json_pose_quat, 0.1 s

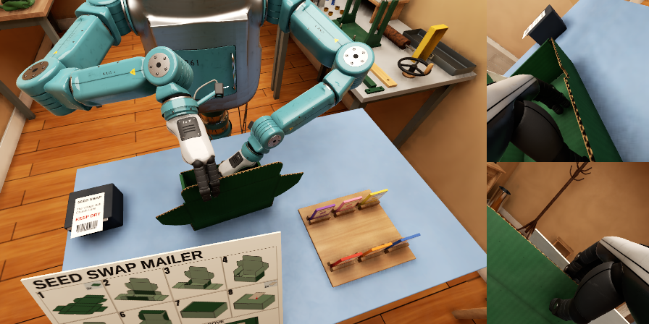R 618 -22 274, 36 6 -93, 92 15 36, 22, tips 15 28 124, 21 66 125, 4 66 125. L 465 32 17, 1 -2 -100, -30 95 -2, 84, tips 15 3 124, 21 -96 125, 4 -96 126. Base. Camera 844 7 667, -56 9 -82, 16 99 0
{"right": {"position": [0.618, -0.022, 0.274], "rotation": [0.120, 0.637, 0.749, 0.141], "gripper": 0.022, "thumb": [0.015, 0.028, 0.124], "index": [0.021, 0.066, 0.125], "middle": [0.004, 0.066, 0.125]}, "left": {"position": [0.465, 0.032, 0.017], "rotation": [0.006, -0.150, 0.989, -0.009], "gripper": 0.084, "thumb": [0.015, 0.003, 0.124], "index": [0.021, -0.096, 0.125], "middle": [0.004, -0.096, 0.126]}, "base": [0.000, 0.000, 0.000]}

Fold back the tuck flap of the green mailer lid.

{"right": {"position": [0.619, -0.022, 0.273], "gripper": 0.016, "thumb": [0.015, 0.031, 0.124], "index": [0.021, 0.062, 0.125], "middle": [0.004, 0.062, 0.125]}, "left": {"position": [0.464, 0.033, 0.006], "rotation": [0.001, -0.151, 0.988, 0.000], "gripper": 0.087, "thumb": [0.016, 0.001, 0.125], "index": [0.021, -0.097, 0.125], "middle": [0.002, -0.106, 0.126]}, "base": [0.000, 0.000, -0.001]}
